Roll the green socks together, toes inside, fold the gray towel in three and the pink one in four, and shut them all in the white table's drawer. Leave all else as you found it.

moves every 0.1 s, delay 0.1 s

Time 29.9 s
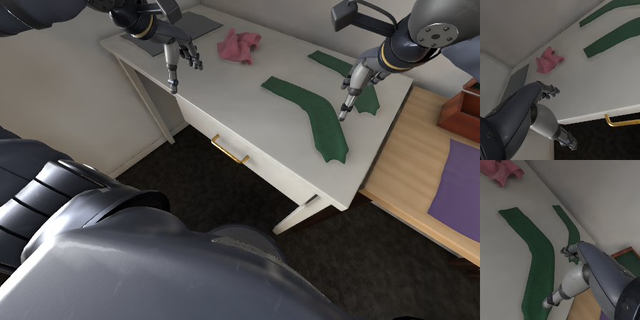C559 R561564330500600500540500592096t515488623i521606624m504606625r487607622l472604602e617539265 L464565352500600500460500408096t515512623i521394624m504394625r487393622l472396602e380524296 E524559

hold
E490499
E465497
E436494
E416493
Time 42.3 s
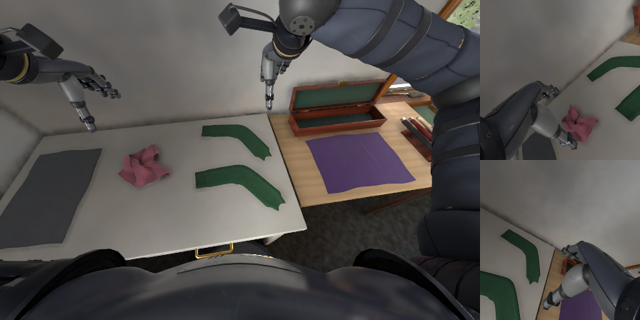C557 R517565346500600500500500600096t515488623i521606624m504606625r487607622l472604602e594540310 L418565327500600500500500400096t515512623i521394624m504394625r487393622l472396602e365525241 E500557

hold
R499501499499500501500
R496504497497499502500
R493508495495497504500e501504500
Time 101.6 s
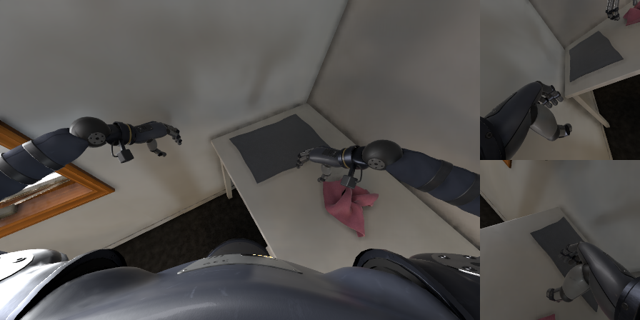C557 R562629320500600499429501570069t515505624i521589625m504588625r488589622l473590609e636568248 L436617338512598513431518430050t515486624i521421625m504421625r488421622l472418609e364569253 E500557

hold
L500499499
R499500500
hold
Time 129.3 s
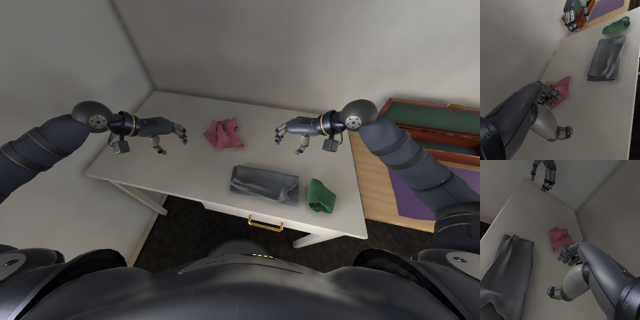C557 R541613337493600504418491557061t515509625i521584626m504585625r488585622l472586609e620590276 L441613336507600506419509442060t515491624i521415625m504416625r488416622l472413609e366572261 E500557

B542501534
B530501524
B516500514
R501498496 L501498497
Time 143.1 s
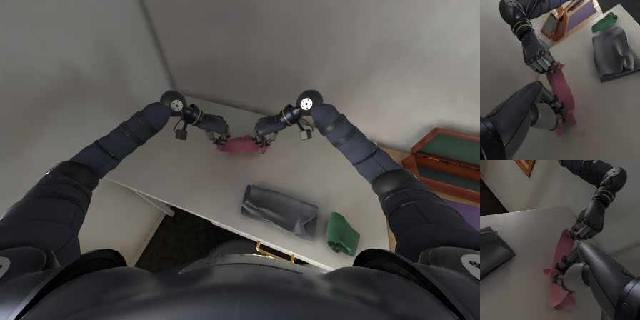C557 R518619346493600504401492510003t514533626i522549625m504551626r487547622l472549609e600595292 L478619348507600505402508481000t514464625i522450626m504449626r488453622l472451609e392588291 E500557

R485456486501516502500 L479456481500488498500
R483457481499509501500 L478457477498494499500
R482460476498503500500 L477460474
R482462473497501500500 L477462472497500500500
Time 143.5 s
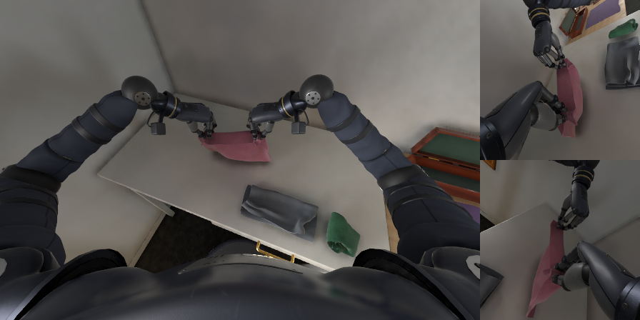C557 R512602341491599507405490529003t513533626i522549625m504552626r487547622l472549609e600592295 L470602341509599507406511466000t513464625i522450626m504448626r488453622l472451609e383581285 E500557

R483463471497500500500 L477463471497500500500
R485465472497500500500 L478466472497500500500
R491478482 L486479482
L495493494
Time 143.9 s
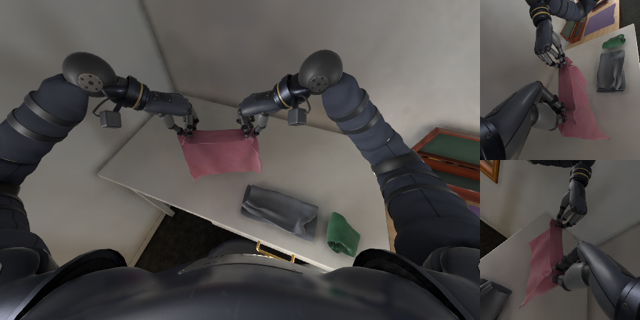C557 R504585327491600503405491530003t513533626i522549625m504553627r487547621l472549609e594585303 L460585327509599504407510465000t514464625i522450626m504448626r488453622l472451609e373571277 E500557

hold
R502501502
hold
hold
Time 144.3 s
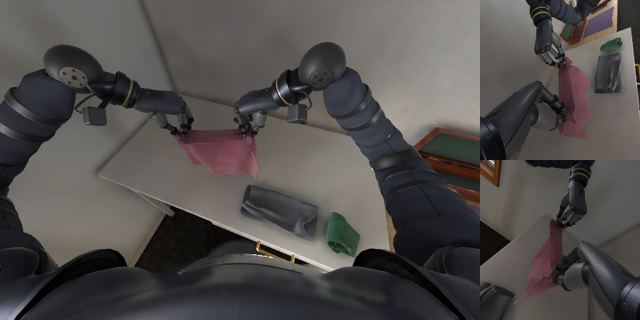C557 R504584326491600502405491530003t513533626i522549625m504553627r487547621l472549609e593585303 L459584326509600504407510465000t514464625i522450626m504448626r488453622l472451609e373571276 E500557

hold
hold
hold
hold
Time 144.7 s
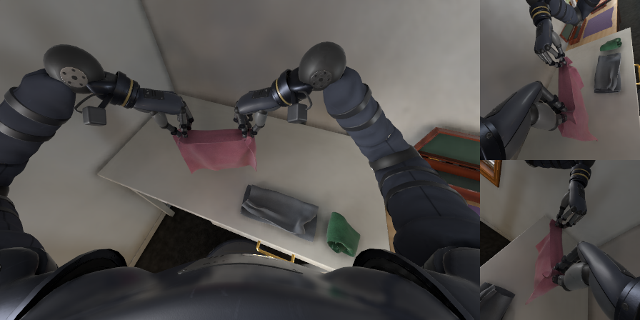C557 R504584326491600502405491530003t513533626i522549625m504553627r487547621l472549609e594585303 L459584326509600503407510465000t514464625i522450626m504448626r488453622l472451609e373571277 E500557

hold
hold
hold
hold
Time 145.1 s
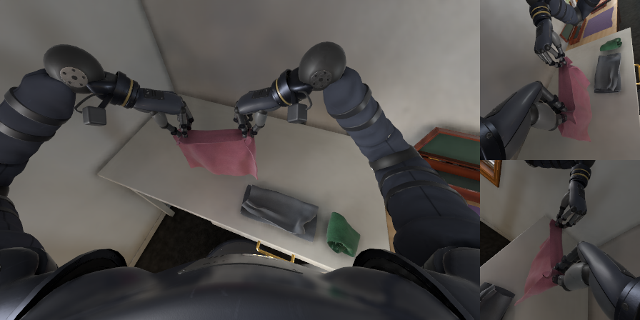C557 R504584326491600502405491530003t513533626i522549625m504553627r487547621l472549609e594585303 L459584326509600503407510465000t514464625i522450626m504448626r488453622l472451609e373571277 E500557

hold
hold
hold
hold
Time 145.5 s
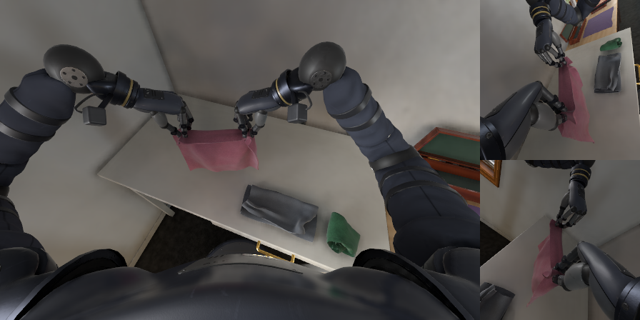C557 R504584326491600502405491530003t513533626i522549625m504553627r487547621l472549609e594585303 L459584326509600503407510465000t514464625i522450626m504448626r488453622l472451609e373571277 E500557

hold
hold
hold
hold
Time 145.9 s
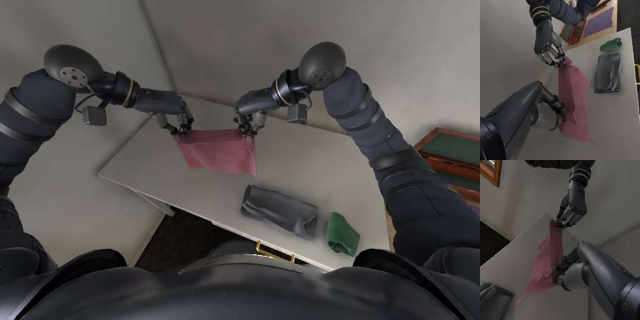C557 R504584326491600502405491530003t513533626i522549625m504553627r487547621l472549609e594585303 L459584326509600503407510465000t514464625i522450626m504448626r488453622l472451609e373571277 E500557

hold
hold
hold
hold
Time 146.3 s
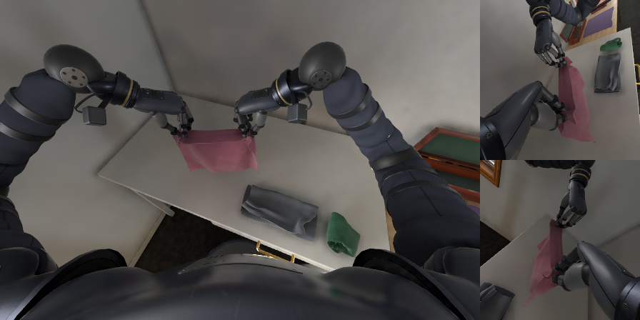C557 R504584326491600502405491530003t513533626i522549625m504553627r487547621l472549609e594585303 L459584326509600503407510465000t514464625i522450626m504448626r488453622l472451609e373571277 E500557

hold
hold
hold
hold
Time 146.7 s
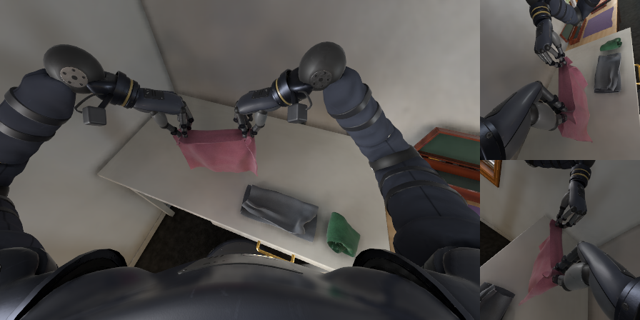C557 R504584326491600502405491530003t513533626i522549625m504553627r487547621l472549609e594585303 L459584326509600503407510465000t514464625i522450626m504448626r488453622l472451609e373571277 E500557

hold
hold
hold
hold
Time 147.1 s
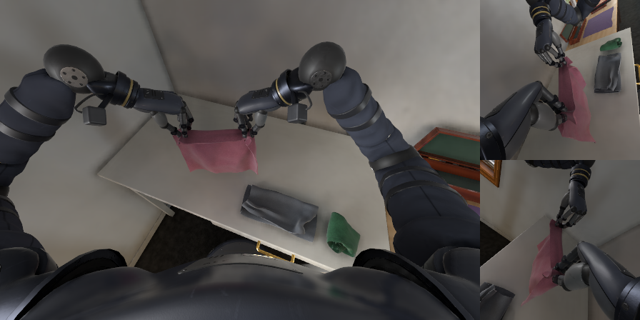C557 R504584326491600502405491530003t513533626i522549625m504553627r487547621l472549609e594585303 L459584326509600503407510465000t514464625i522450626m504448626r488453622l472451609e373571277 E500557

hold
hold
hold
hold
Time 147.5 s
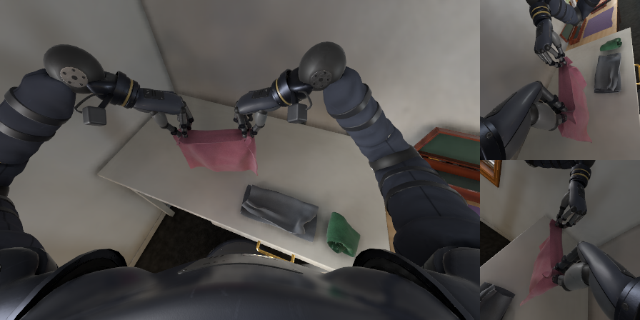C557 R504584326491600502405491530003t513533626i522549625m504553627r487547621l472549609e594585303 L459584326509600503407510465000t514464625i522450626m504448626r488453622l472451609e373571277 E500557

hold
hold
hold
hold
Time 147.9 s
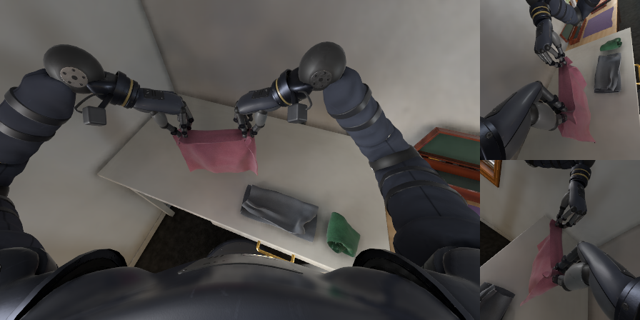C557 R504584326491600502405491530003t513533626i522549625m504553627r487547621l472549609e594585303 L459584326509600503407510465000t514464625i522450626m504448626r488453622l472451609e373571277 E500557

hold
hold
hold
hold
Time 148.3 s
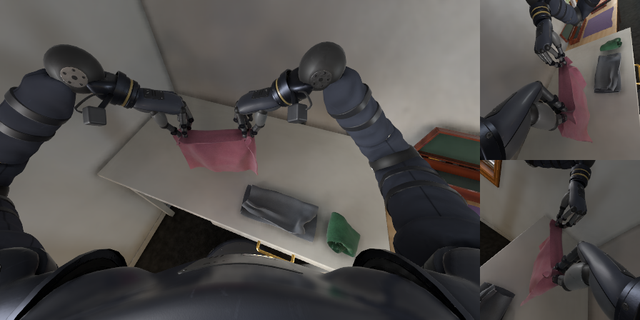C557 R504584326491600502405491530003t513533626i522549625m504553627r487547621l472549609e594585303 L459584326509600503407510465000t514464625i522450626m504448626r488453622l472451609e373571277 E500557

R501521499498500499500 L499521499498500500500
R501540500496500499500 L499540500496500500500
R501543514496500500500 L499542514495500501500
R501535530496500500500 L499534531496500501500
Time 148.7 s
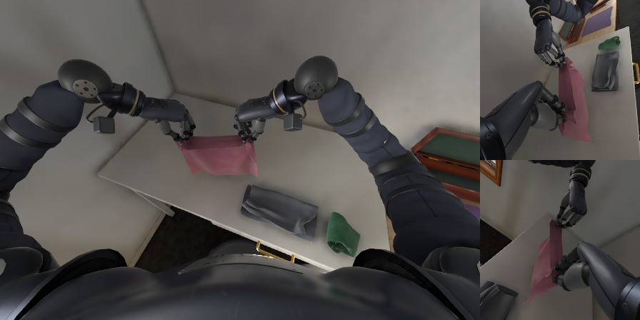C557 R504592326492600499405492530003t513533626i522549625m504553627r487547621l472549609e595589300 L459592326509600501407509465000t514464625i522450626m504448626r488453622l472451609e373574274 E500557

R501530541496500500500 L500530541496501500500
R501528544496500500500 L500528544496501500500
R501528544497500499500 L499527544497500500500e521510523
R501527542 L499527542
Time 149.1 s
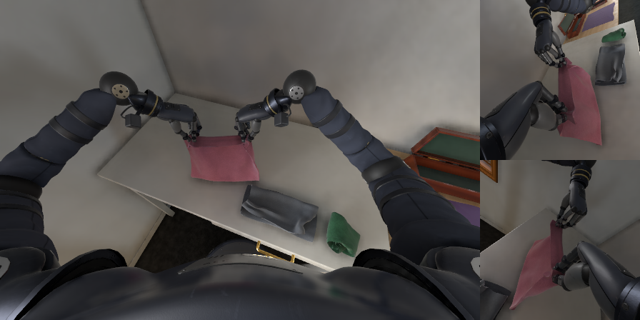C557 R503605341491599493405494531003t513533626i522549625m504553627r487547621l472549609e591593300 L459605340509599494406507465000t514464625i522450626m504448626r488453622l472451609e380581281 E500557

R502528541500501500500 L500527541500500501500
R502529541 L500529541
R502530542 L500529542
R501530542 L500529542
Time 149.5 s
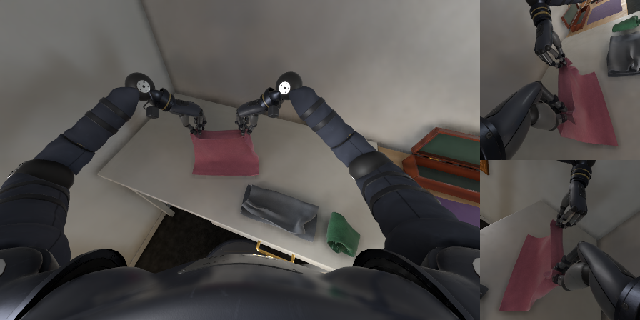C557 R503618360491599491405494531003t513533626i522549625m504553627r487547621l472549609e581593304 L459618360509599492406506465000t514464625i522450626m504448626r488453622l472451609e393585293 E500557

R501530541 L500529541
R502529540 L500529540
R502527539 L500527538
R502526536 L500526536
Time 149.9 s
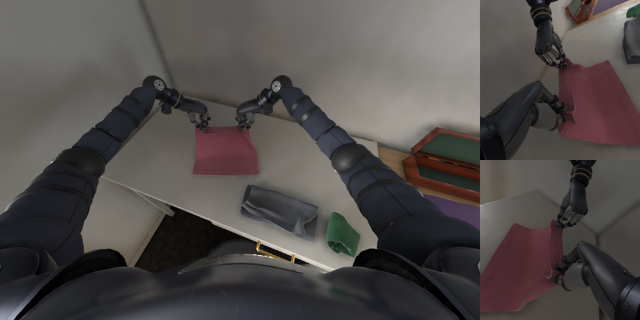C557 R503629378491599491405494531003t513533626i522549625m504553627r487546621l472549609e568589310 L459630378509599492407506465000t513464625i522450626m504448626r488453622l472451609e407586303 E500557

R502519525 L500519525
R502509511 L500509511
R502503502
L500500499
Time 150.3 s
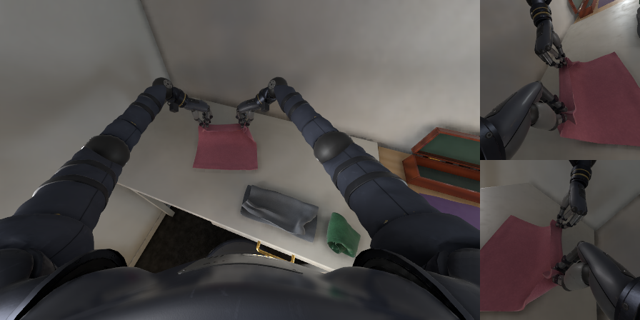C557 R503635386491599491405494531003t513533626i522549625m504553627r487546621l472549609e560586312 L459636386509599492406506465000t513464625i522450626m504448626r488453622l472451609e416584307 E500557

hold
R502503499 L500503498
R501509486501501499500 L500509488501501500500
R500515471503503499500 L499514475503503500500
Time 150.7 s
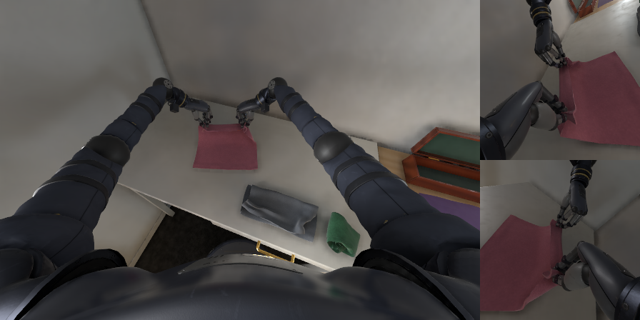C557 R503636386491599492405494531003t513533626i522549625m504553627r487546621l472549609e560586312 L459636386509599493406506465000t513464625i522450626m504448626r488453622l472451609e415584308 E500557

R500516461500503500500 L498515465500503500500e470516476
R499513457495501501500 L499513460495501500500
R499511457491500500500e522515483 L499512458491501500500
R500511457490500500500 L498512457490501500500
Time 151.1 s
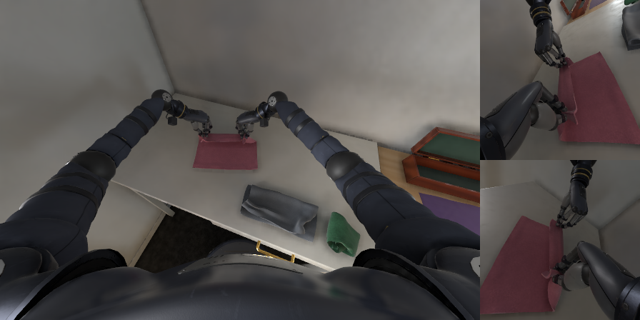C557 R502641372491599491406495534003t513533626i522549625m504553627r487546621l472549609e572598304 L459641373508599492406505468000t514464625i522450626m504448626r488453622l472451609e404591299 E500557

R500514461489500500500 L498513461489500501500
R500518466488500500500 L499517466488500501500
R500521475488500501500 L499522474488500500500
R501525481488500501500 L499525481488500500500
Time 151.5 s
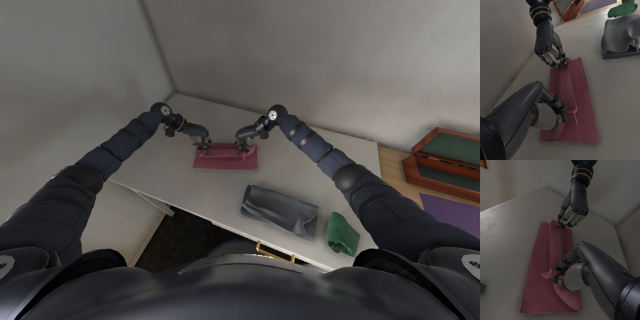C557 R502646355491597477406500535003t513533626i522549625m504553626r487546621l472549609e578603298 L458646357508597477405500468000t514464625i522450626m504448626r488453621l472451609e398594292 E500557

R500519489491500500500 L500519489491500500500
R500509495
hold
hold
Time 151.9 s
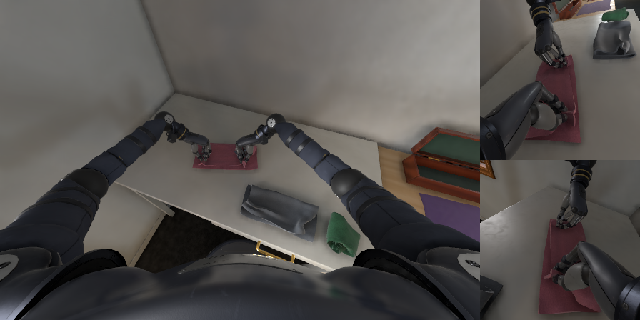C557 R502653349490593465406503534003t513534626i522549625m504553626r488545621l472549609e577606296 L458654350508593465405496468000t514464625i522450626m504448626r488453621l472451609e400597291 E500557

hold
R502501499t504521494i499495498m501496498r499505502l499503501 L499500499t503483494i498508497m500503498r499496501l499497501
R502500499t502503498i500511502m500511500r498517503l497515503 Lt502500498i500490501m500489500r499488502l497486502
R502499498t502482499i500527502m500524500r497533502l499530502 L499499498t502519500i500473501m500477501r499470502l498473502
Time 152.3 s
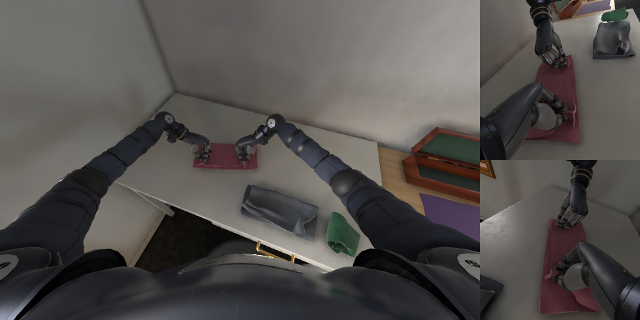C557 R502653348491593465406503534003t513534626i522549625m504554627r487547621l472550610e577606296 L458654350508593465405496468001t513464625i521449626m504447626r487452622l472449610e399597291 E500557

R501499498t502474499i500536501m500525499r500531501l501532499 L499499498t502526500i500470500m500473500r500470501l500472500
R501499498t501474499i499526498m500519498r501524499l502522498 L499499498t500524500i499476498m500482499r502477498l502479498
R501499498t500487499i499514497m500516497r503518497l502512498 L499499498m500489499r502484496l502489498
R501498498m500512497r503516497 L499499498t500504500r502487496l502494498
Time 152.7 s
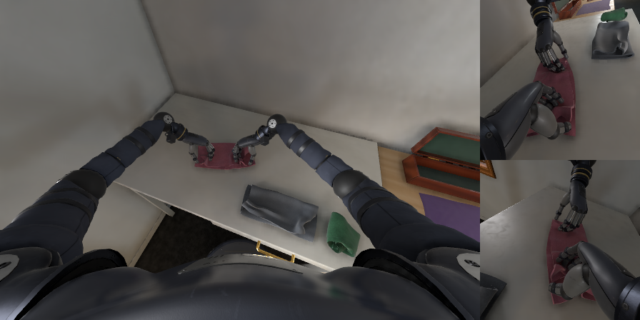C557 R503653348491593465406503535058t515510624i521583626m504582625r487580622l471585610e578606295 L457653349508593465405496468053t515488624i521419626m504420625r488420622l471419610e399597290 E500557

R502498498m500508498r502513498 L499498498t500501500i500499499r500495499
R502498498 L499498498r499502501
R501499498t500501500m500499500r501504500 Ll500499500
R501499498m500496501r500501500 L500499498r499503501
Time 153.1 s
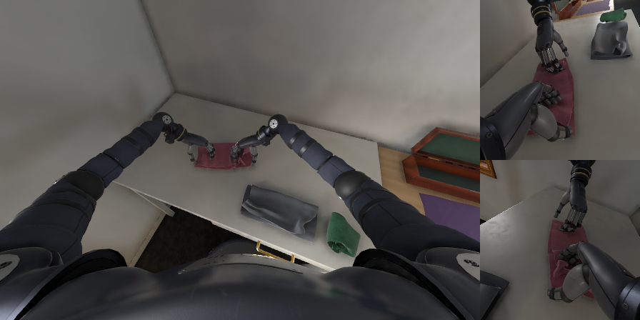C557 R503652347491593465406503535068t515507624i521586625m504594623r489593620l472588610e579606295 L457653349508594465405496468058t515490624i521417625m504417625r488414621l472414609e398597289 E500557

R501497498m500494501r500499501 L499497498
R501487496505500500500m499494501r499497501 L498487497505500500500
R501477495510500500500m499495501r499496501 L497477495509500500500
R502472493511500499500m500496501r499496501 L496472493511500500500
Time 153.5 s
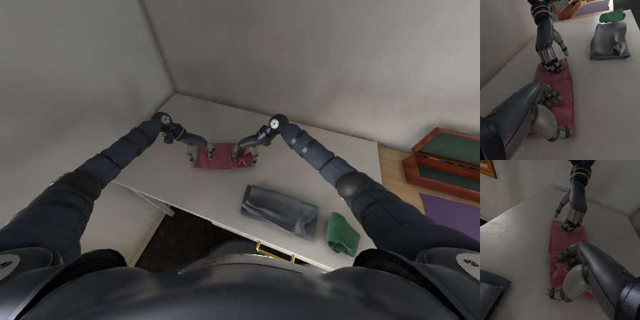C557 R504650346491594468406502535064t515508624i521586625m504589624r489592620l472588610e581606294 L457650348508594468405497468058t515490624i521417625m504417625r487416621l472414609e395596287 E500557

R501473493510500500500m500498501r500496501 L497473493511500500500e479488487
R500483496507500500500r500497501 L499483496507500500500
Rr500498500
L500501501
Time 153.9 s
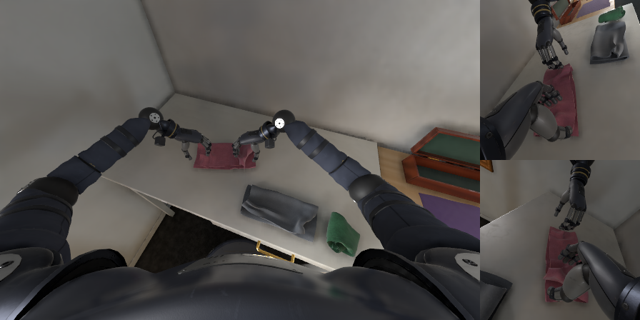C557 R504640344491598482406498535062t515508624i521586625m504585625r488587622l472588610e588605292 L455640346508598482405501467058t515490624i521417625m504417625r487416621l472414609e387592283 E500557

hold
hold
R500504501504494502500t500502500i500497500m500498500r500498500
R501509503508487505500t500511500i500489500m500490500r500490500l500491500
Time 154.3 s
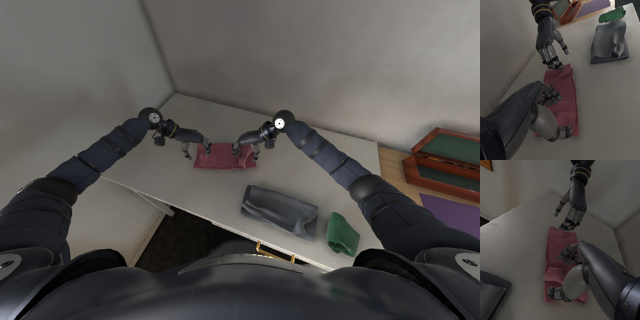C557 R504640344491598483406497534062t515509624i521586625m504585625r488586621l472588610e588605292 L455640346508598482405502468058t515490624i521417625m504417625r487416621l472414609e387592283 E500557

R501512503510485506500t500513500i500487500m500488500r500488500l500489500
R500512503510485505500t500512500i500488500m500488500r500488500l500491499
R500512502510485505500t501501500i500499500m500499500r500494500l500494499
R500512502509486505500t501506499i500497499m500499499r500495500l500495500
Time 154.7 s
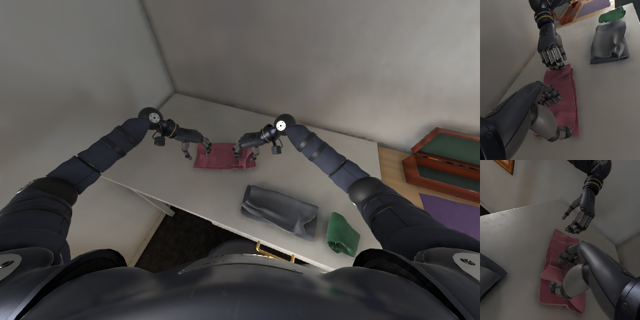C557 R504645346487599493402488514038t515520624i521573625m504574625r488574621l472577609e587607290 L455640346508598482405501468058t515490624i521417625m504417625r487416621l472414609e387592282 E500557

R500514501506492503500t500502500i500497500m500497500l500496500
R500515501502497501500
R500516500t500501500i500500501m500499500r500498500l500497500
R500515500t501510498i500496499m500498499r500496500l500496500
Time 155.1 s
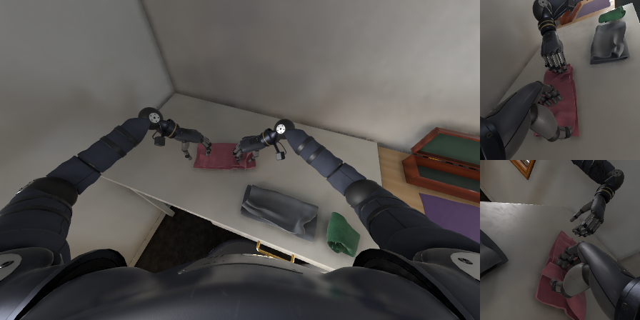C557 R504651347482598499402482499032t515523624i521569625m504570625r488569621l472572609e585609289 L455640346508598482405501468058t515490624i521417625m504417625r487416621l472414609e387592283 E500557

R500509499t500502500i500499500m500499500l500496500
Rt500506499i500496499m500497499r500496500l500496500
Rt499495502i500502501m500500501r500503500l500503500
Rt499496501
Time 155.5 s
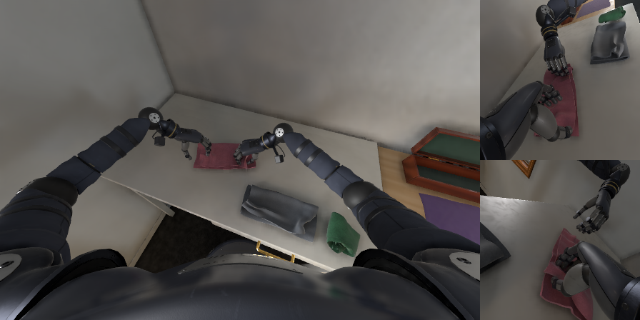C557 R504655347482598499402482499025t516528623i521567625m504569625r488566621l472568609e585610289 L455640346508598482405502468058t515490624i521417625m504417625r487416621l472414609e387592283 E500557

Rt500500501i500498501m500497501r500496500l500495500
R501500500t500505500i500495500m500495500r500495500l500495500
Ri500494500m500494500l500495500
R502501500t500505500i500494500m500494500r500495500l500495500
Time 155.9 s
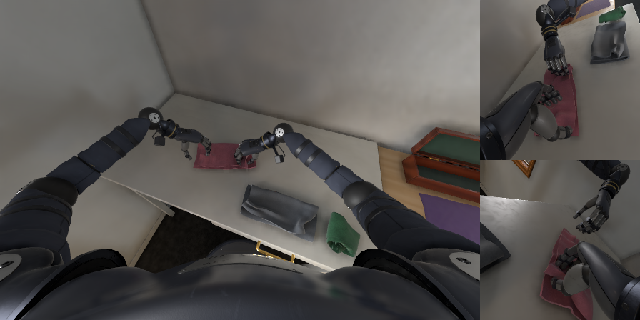C557 R504655347483598499402483499021t515529624i521565626m504566626r488563621l472565609e585610288 L455640346508598482405502468058t515490624i521417625m504417625r487416621l472414609e387592283 E500557

Rt500504500i500494500m500494500l500495500
Rt500504500i500494500m500494500r500495500l500495500
R502500500t500504500i500493500m500494500r500495500l500494500
Rt500505500i500493499m500494499r500495500l500495500
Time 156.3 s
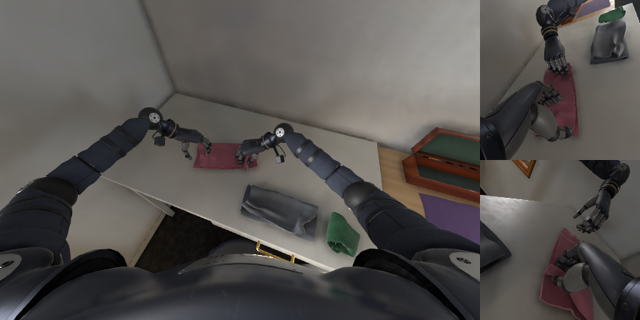C557 R505655347482598499402482500011t515533624i521559626m504560626r488559622l472560609e585610288 L455640346508598482405502468058t515490624i521417625m504417625r487416621l472414609e387592283 E500557

R502501500t500505500i500493499m500493499r500495500l500494500
Rt500506500i500493499m500493499r500495500l500494500
R502501500t500508499m500493499r500495500l500494500
Rt500503499i500492498m500493499r500495500
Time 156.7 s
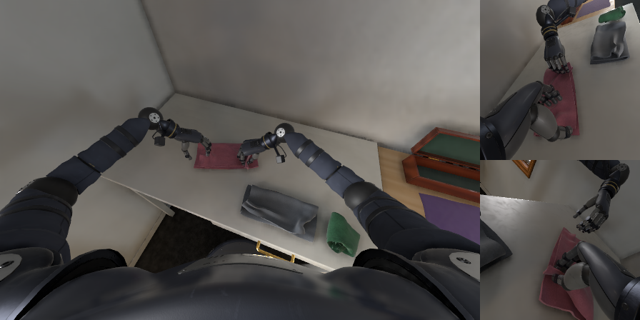C557 R505655347482598499402482499004t515535626i521554627m504554626r488552622l472552610e585610288 L455640346508598482405502468058t515490624i521417625m504417625r487416621l472414609e387592283 E500557

R501500500t500510497i500494498m500496498r500496500
Rt501517495i499491497m501495497
Rt502524492i498489495m501494496
Rt502526491i498488495
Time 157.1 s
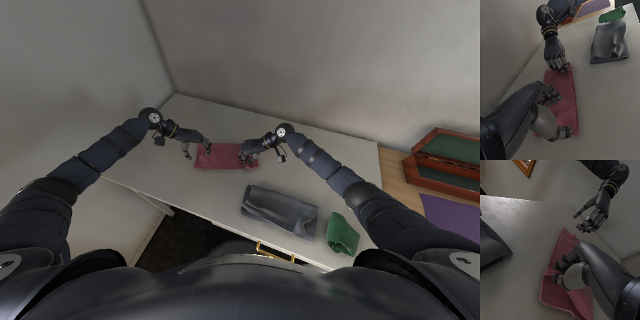C557 R506655347482598499402482499003t515534626i522551626m504552626r488548622l472549609e586610288 L455640346508598482405502468058t515490624i521417625m504417625r487416621l472414609e387592283 E500557

hold
hold
R501499500500500495500
R503497500500500488500
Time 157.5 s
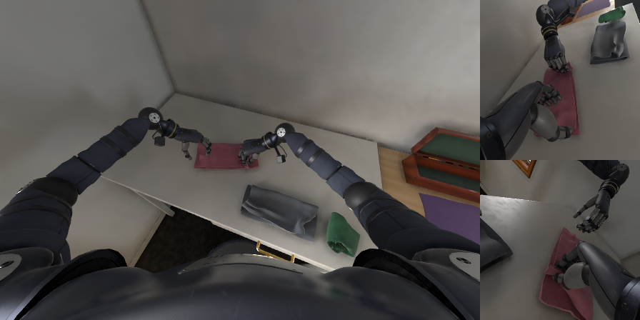C557 R506655347483599499401483500002t515536626i520553626m504553626r488548622l472549609e586609289 L455640346508598482405502468058t515490624i521417625m504417625r487416621l472414609e387592283 E500557

R504496500500500483500
R504496500500500482500
R505498500500500483500
R506501499500500483500
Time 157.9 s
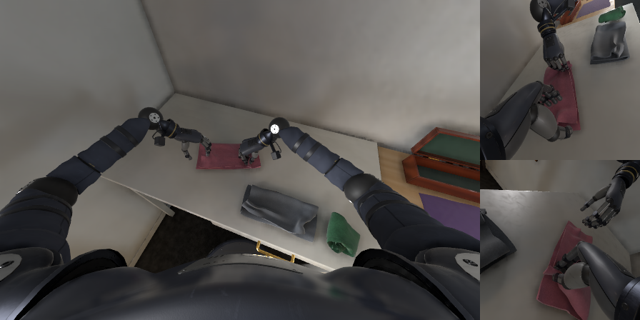C557 R509653347507600499400507499002t515536626i520552626m504553626r488547622l472549609e584604295 L455641346508598482405501468058t515490624i521417625m504417625r487416621l472414609e387592282 E500557

R506504499500500482500
R506505500500500482500
R504505500500500488500e492492510
R503503500500500495500
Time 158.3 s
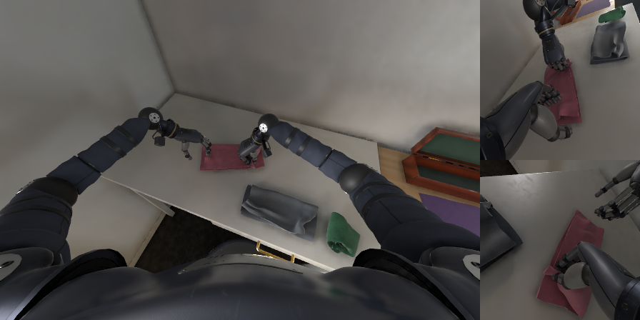C557 R512654347530595499405530499002t515535626i520552626m504553626r488547622l472549609e580601299 L455640346508598482405501468058t515490624i521417625m504417625r487416621l472414609e387592283 E500557

hold
hold
L508507506505506501500
L515514512509512501500
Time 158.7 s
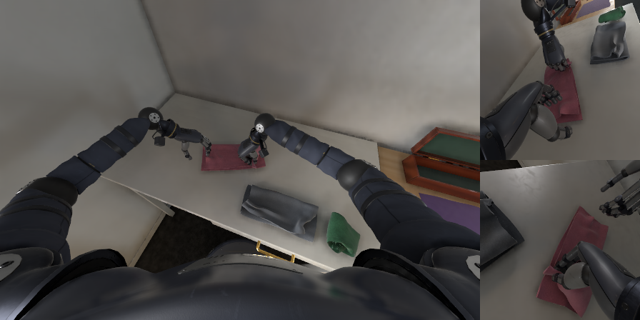C557 R512655347534594500406534500002t515535626i520552626m504552626r488547622l472549609e579600300 L456641347507598483405502468058t515490624i521417625m504417625r487416621l472414609e389593284 E500557

L519516515511514502500
L518516514511513502500
L514517511508509502500
L509519507505505501500
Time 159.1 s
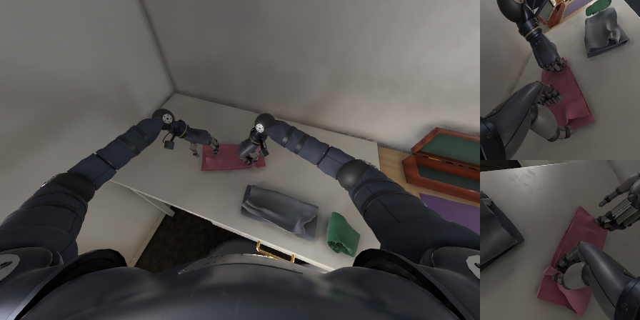C557 R512655347534594500406534500002t515535626i520552626m504552626r488547622l472549609e579600300 L463648353503600497401503488058t515490624i521417625m504417625r487416621l472414609e396596289 E500557

L505520504503503500500
L503520502501501500500
L501512501
hold
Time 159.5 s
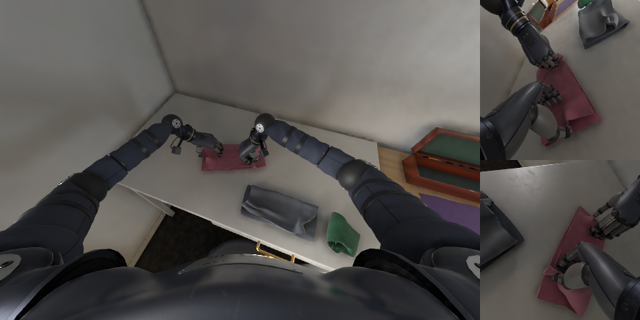C557 R512655347534594500406534500002t515535626i520552626m504552626r488547622l472549609e580600300 L465656355502600500400502491058t515490624i521417625m504417625r487416621l472414609e400599289 E500557

hold
L500501500
Li501499501
hold
R502499499
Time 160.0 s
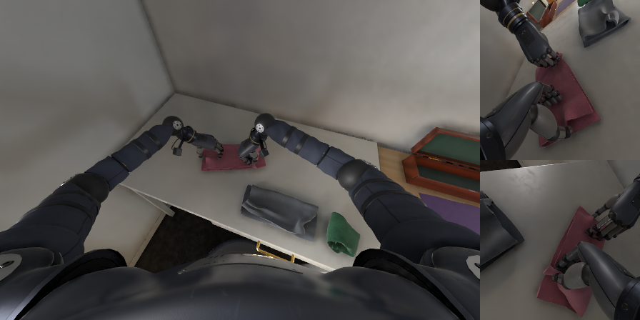C557 R512655347534594500406534500002t515535626i520552626m504552626r488547622l472549609e580600300 L465656355502600500400502491058t515490624i521417626m504417625r487416621l472414609e400599289 E500557

R504493499
R508492499
R512494499
R510497499 Li500500499
